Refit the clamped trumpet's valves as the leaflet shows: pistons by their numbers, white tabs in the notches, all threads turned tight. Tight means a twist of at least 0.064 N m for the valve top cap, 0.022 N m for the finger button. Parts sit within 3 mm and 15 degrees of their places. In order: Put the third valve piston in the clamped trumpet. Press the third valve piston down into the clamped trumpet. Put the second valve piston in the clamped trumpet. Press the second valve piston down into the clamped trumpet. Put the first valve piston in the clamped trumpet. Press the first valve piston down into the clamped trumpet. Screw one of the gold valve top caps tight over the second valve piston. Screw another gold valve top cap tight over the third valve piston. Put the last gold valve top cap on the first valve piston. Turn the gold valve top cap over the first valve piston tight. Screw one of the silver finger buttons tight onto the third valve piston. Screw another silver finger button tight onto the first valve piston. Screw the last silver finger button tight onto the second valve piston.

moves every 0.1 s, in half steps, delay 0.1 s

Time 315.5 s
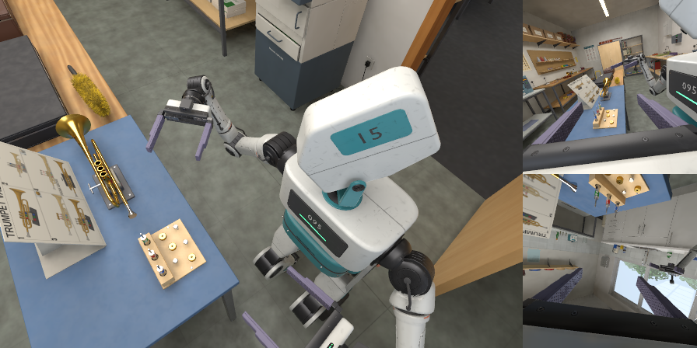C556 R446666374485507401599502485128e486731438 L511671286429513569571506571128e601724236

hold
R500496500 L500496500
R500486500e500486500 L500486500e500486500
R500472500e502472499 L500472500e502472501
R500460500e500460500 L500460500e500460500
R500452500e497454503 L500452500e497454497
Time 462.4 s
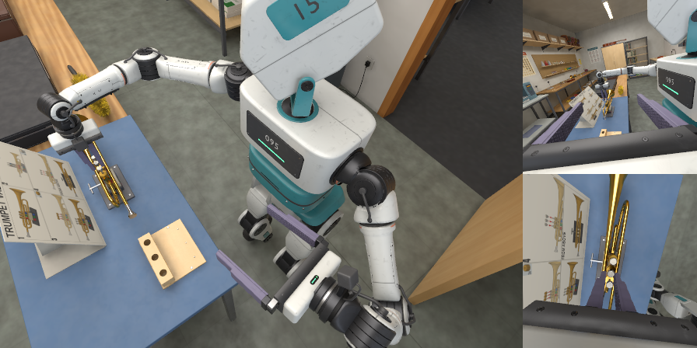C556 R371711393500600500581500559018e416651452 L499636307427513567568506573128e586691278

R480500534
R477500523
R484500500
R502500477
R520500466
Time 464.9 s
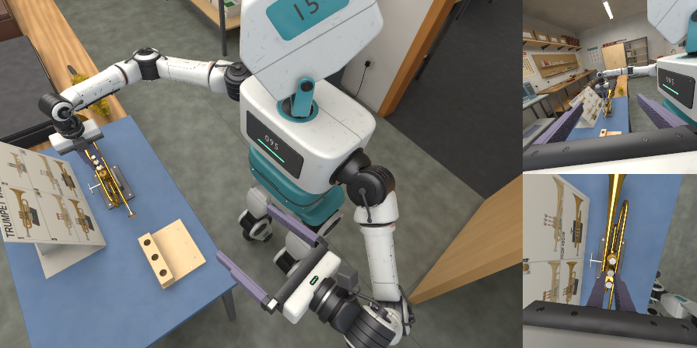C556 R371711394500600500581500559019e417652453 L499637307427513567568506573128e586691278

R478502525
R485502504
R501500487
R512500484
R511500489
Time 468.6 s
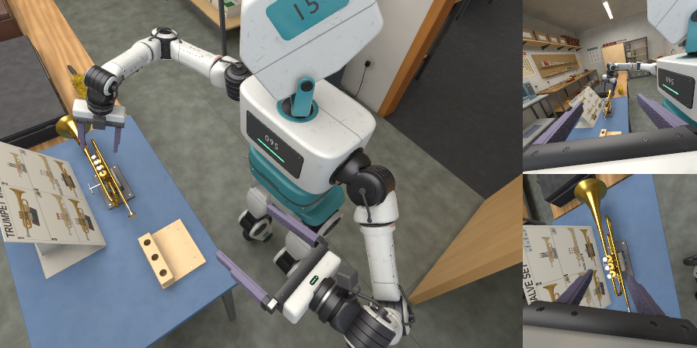C556 R379692399461592489590540519081e427647474 L499636307427513567568506573128e586691278

R527472507491500529500
R525474508493500527500
R522478506494500522500
R518484503495498518500
R511490503497498511500
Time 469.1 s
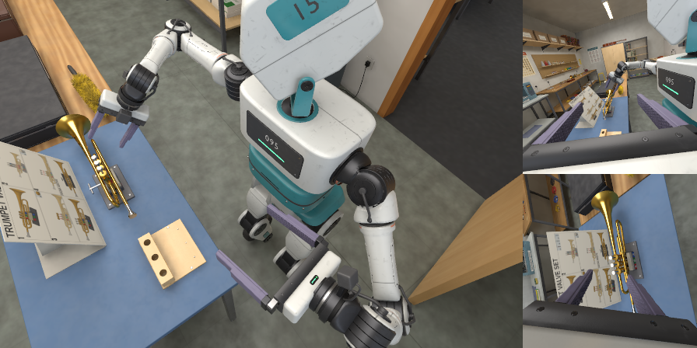C556 R386685400439577483576564515081e436646485 L499636307427513567568506573128e586691278

R506494500497500505500
R502498499
hold
hold
hold
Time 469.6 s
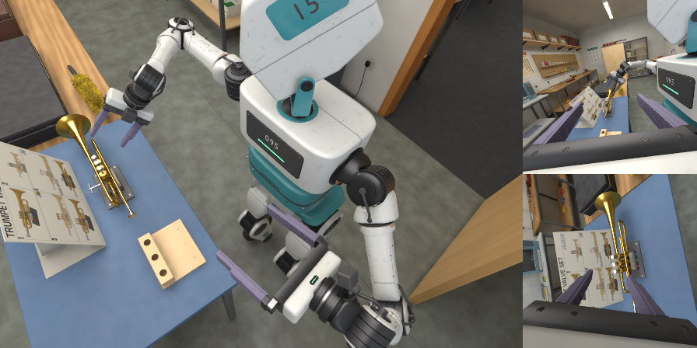C556 R387684401436574481573567514081e438646487 L499636307427513567568506573128e586691278

hold
hold
hold
hold
hold
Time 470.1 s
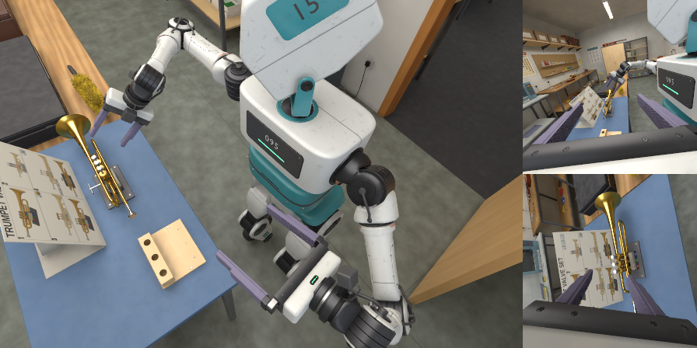C556 R387684401436574481573567514081e438646487 L499636307427513567568506573128e586691278

done
